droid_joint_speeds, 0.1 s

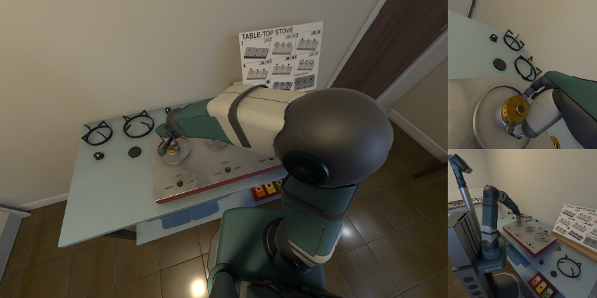R joints -56 13 116 14 -3, 342 446 124, 3 -1 -100, 53 85 1, 35, tips 15 13 124, 15 81 125, 6 45 63. Torso joints 479. Base. Camera 9 183 658, 54 8 -84, 14 -99 0

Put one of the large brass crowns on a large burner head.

[0.00, 0.04, 0.02, -0.06, 0.00, 0.80, 0.000, 0.000, 0.000, 0.000, 0.000, 0.000, 0.000, 0.000, 0.000, 0.000, 0.000, 0.000, 0.00]
